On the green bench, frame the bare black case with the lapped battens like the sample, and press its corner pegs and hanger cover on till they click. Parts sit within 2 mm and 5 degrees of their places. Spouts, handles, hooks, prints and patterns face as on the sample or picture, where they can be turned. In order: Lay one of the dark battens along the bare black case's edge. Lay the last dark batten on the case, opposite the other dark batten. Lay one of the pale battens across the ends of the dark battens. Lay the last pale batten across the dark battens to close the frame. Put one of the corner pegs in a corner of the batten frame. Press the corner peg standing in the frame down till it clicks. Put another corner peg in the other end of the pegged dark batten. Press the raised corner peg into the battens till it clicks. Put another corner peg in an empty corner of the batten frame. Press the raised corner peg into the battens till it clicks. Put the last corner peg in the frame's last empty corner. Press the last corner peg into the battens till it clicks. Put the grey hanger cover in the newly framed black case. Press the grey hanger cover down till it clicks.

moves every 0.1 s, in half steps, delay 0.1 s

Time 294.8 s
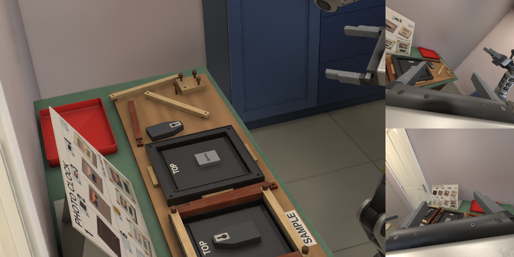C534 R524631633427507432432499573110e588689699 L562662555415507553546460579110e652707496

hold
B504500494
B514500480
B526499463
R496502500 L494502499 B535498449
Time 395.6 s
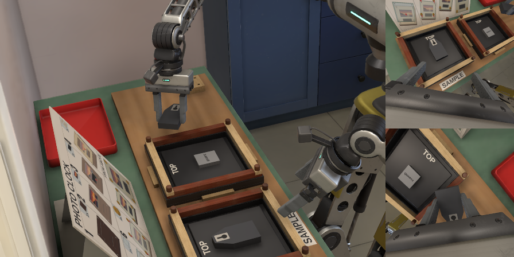C534 R470721590496599483402500522051e505644659 L531709499441577527541500591110e630673456

R514500484500464498500
R514500484500464500500
R512500484500464500500
R512500484500464500500e494498484
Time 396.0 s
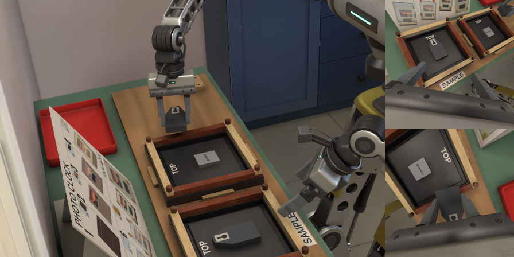C534 R473721587501599483400500494051e504645657 L531709499441577527541500591110e630673456

R514500482500464500500e494498484
R514500482500464500500e496500488
R514500484500462500500e494504484
R514500484500462500500e494500482
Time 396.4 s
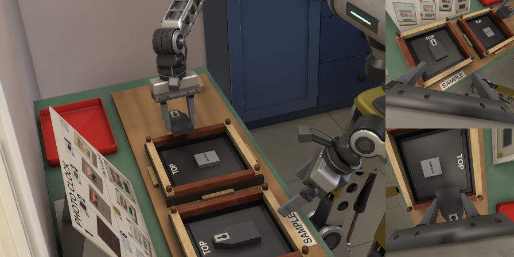C534 R476721583506599484406500466051e503645653 L531709499441577527541500591110e630673456

R514500484500464500500e494500482
R512500486500464500500
R512500486500464500500
R514500484500464500500
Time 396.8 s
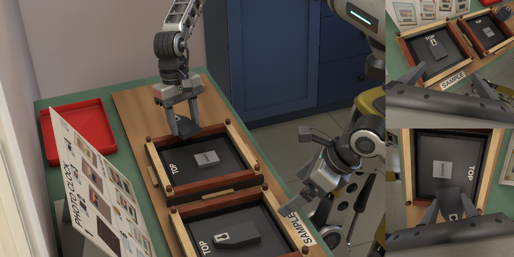C534 R479721579510599486419500441051e502646650 L531709499441577527541500591110e630673456

R514500484500464500500
R512500484500464500500
R512500484500464500500
R512500484500464500500
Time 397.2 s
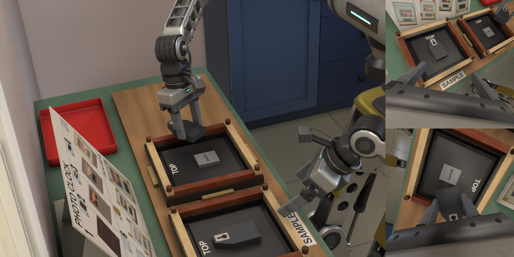C534 R482721576514599490439500421051e501647646 L531709499441577527541500591110e630673456

R514500486500462500500
R512500486500462500500
R512500484500464500500
R512500484500464500500
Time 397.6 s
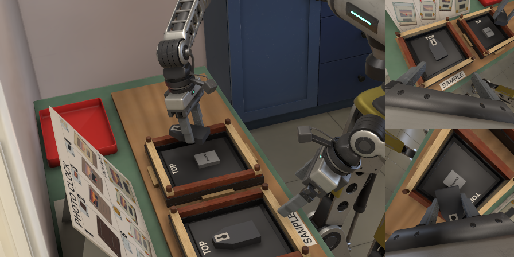C534 R484721573516599494464500407051e500647641 L531709499441577527541500591110e630673456

R512500486500464500500
R512500486500464500500
R512500484500464500500
R512500484502464500500e498494472
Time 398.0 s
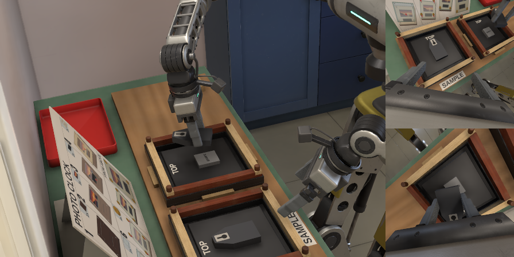C534 R487721569517599499491500400051e499648637 L531709499441577527541500591110e630673456

R512500486502464500500
R510506488500468500500
R508516490498474500500
R506526492500482500500
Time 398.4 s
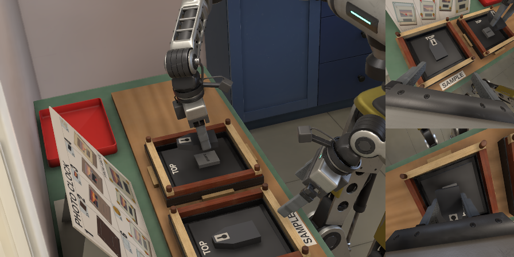C534 R490721566517599504518501402051e499648631 L531709499441577527541500591110e630673456

R502532494500492500500
R500528498500498500500
R500520502
R500512502
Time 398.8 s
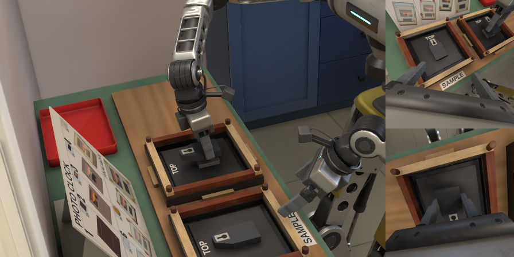C534 R490728565517598505527500404051e499651629 L531709499441577527541500591110e630673456

R500506500
hold
hold
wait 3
R500502498504500498500
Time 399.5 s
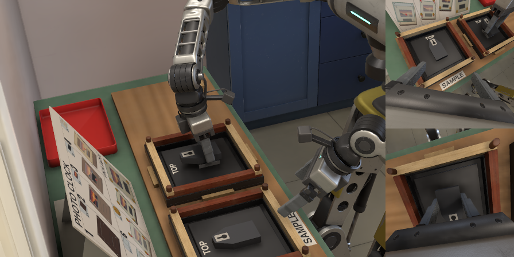C534 R490729565517598505527501404051e499652629 L531709499441577527541500591110e630673456

R500502496506498496500
R500504496508498494500
R500506498508500496500
R500508500
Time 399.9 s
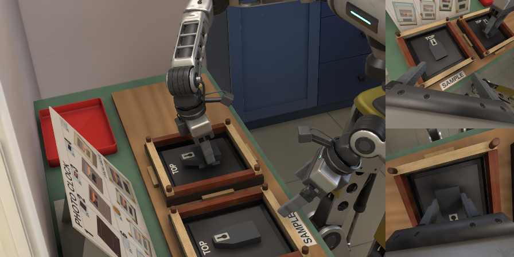C534 R490730565519598509527504404051e499653625 L531709499441577527541500591110e630673456

R500508500
R502504504
R504502508
R504502508494500502500
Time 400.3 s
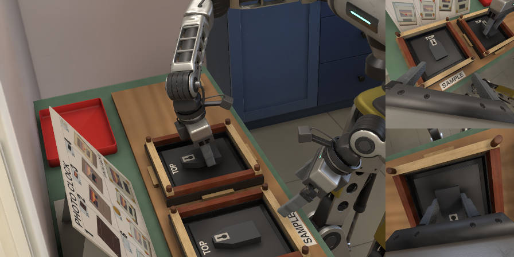C534 R491731565519597511527506404051e499654624 L531709499441577527541500591110e630673456

R504504504490500504500
R502504502492500504500
R502506498496500502500
R500510498498500500500
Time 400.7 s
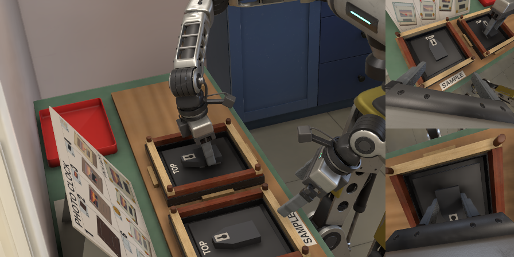C534 R491732566517598506527501404051e499654628 L531709499441577527541500591110e630673456

R500510498
hold
hold
R500502498500500500511
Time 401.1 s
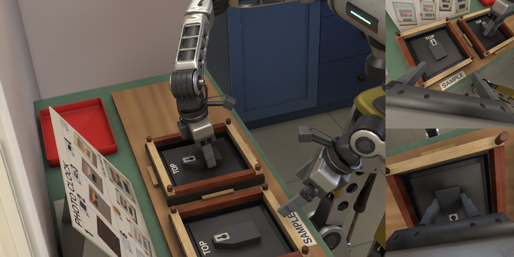C534 R491733565517598505527500404051e499655628 L531709499441577527541500591110e630673456

hold
hold
hold
R500496502
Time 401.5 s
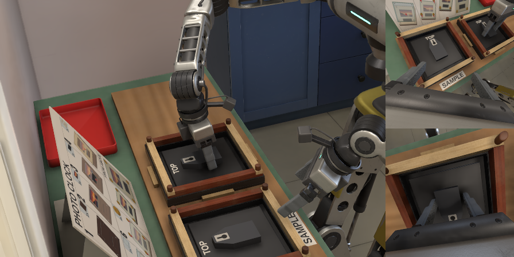C534 R491734565517598505527500404062e499655628 L531709499441577527541500591110e630673456

R500482502
R500468500
R500474500
R500488500
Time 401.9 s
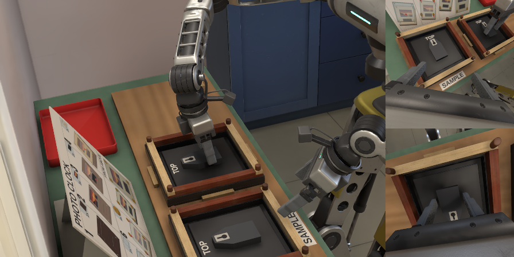C534 R491729565517599505527500404062e499653629 L531709499441577527541500591110e630673456

hold
hold
R500500500500500500462
hold
hold
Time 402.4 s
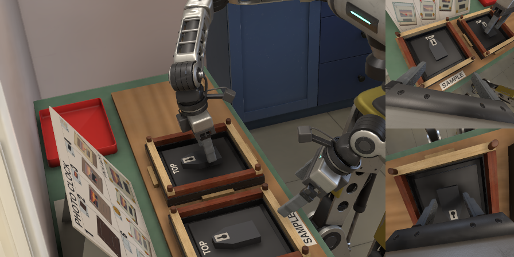C534 R491728565517598505527500404036e499652629 L531709499441577527541500591110e630673456

hold
R500504500
R500514500
R500526500
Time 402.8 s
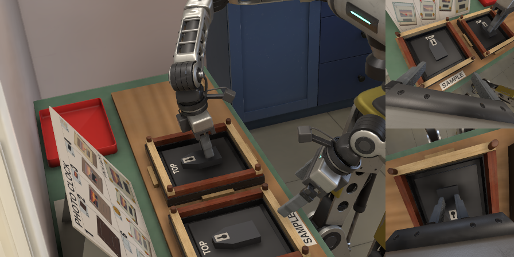C534 R491729565517598505527500404024e499652629 L531709499441577527541500591110e630673456

R500528500
R498534500
R498544500
R498552500
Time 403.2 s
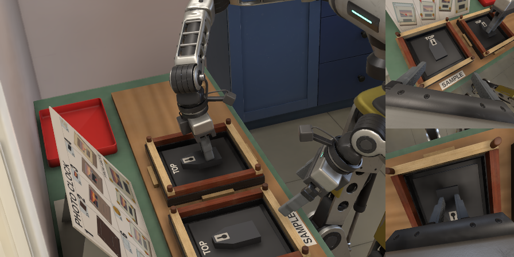C534 R491730565516599505527500404024e499653629 L532709499441576527541500591110e630673456

R498554500
R494506498
hold
hold
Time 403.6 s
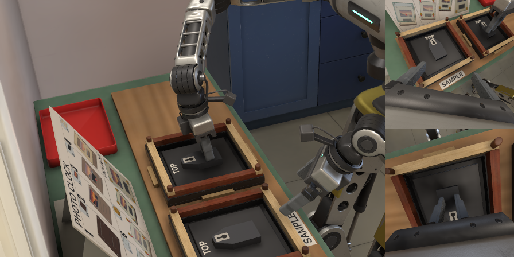C534 R491730565517598505527500404024e499654628 L532710499441576527541500591110e630673456

hold
hold
R500504500
R500502500
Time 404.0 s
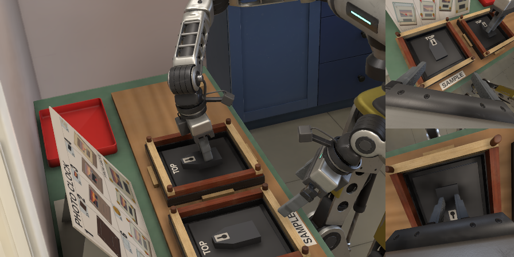C534 R490730565517599505527500404024e499654628 L531709499441577527541500591110e630673456

R500500500
R500492500
R500482500
R500458500
R500436500500500500540
